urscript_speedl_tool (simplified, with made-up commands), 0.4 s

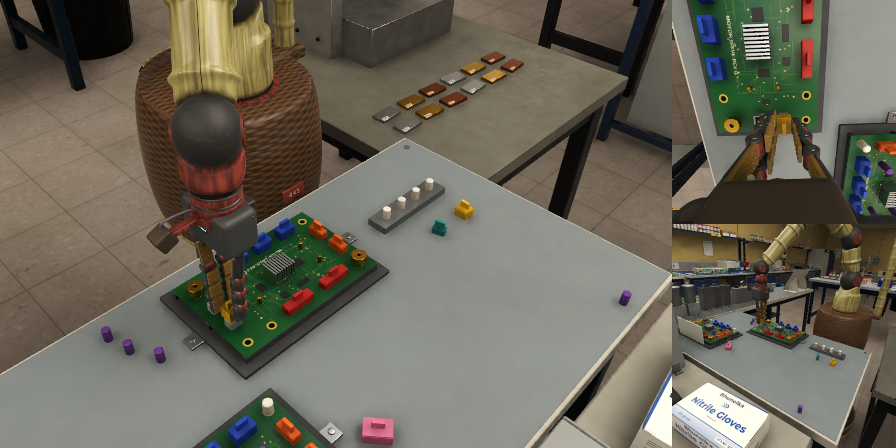R -138 659 608, 0 100 0, 71 0 -70, 21. Base. Camera 1610, 1 65 76, 100 -1 0

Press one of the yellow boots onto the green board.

speedl(in_tool([-0.002, -0.003, 0.007, 0.00, 0.00, 0.00]), a=5)
rq_move(255)
set_base([0.000, 0.000, 0.000])
